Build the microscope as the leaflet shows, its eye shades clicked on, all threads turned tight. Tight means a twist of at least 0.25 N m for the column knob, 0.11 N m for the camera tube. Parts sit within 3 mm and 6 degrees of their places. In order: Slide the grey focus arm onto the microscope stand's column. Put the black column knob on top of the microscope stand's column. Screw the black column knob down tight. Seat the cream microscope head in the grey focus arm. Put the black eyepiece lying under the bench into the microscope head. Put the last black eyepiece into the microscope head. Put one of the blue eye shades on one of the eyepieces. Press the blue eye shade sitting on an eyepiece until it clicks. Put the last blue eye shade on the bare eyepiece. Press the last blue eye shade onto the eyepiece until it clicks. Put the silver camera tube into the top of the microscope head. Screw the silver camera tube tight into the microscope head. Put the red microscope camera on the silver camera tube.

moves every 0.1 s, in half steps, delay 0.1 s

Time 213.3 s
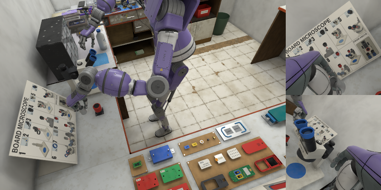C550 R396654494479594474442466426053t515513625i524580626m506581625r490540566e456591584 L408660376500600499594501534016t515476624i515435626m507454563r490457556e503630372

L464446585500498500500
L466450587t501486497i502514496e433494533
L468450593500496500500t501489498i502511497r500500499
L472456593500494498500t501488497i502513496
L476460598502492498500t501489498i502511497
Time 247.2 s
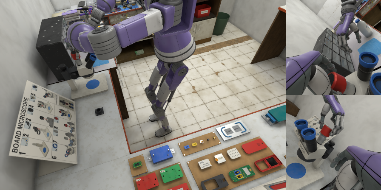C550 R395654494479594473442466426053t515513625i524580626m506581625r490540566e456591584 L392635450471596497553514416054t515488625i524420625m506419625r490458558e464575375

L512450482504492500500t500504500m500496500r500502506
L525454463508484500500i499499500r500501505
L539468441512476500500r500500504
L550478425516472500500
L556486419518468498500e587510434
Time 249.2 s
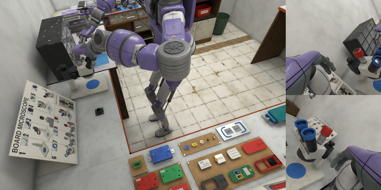C550 R396654494479594473442466426053t515513625i524580626m506581625r490540566e456591584 L423620406468594510589533470062t515492625i523415625m506415625r490460566e519578347

hold
hold
hold
hold
hold
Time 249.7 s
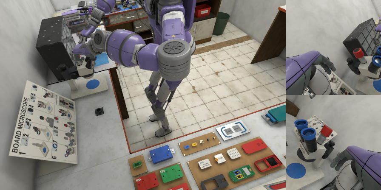C550 R396654494479594473442466426053t515513625i524580626m506581625r490540566e456591584 L423620406468594510589533470062t515492625i523415625m506415625r490460566e519578347

done
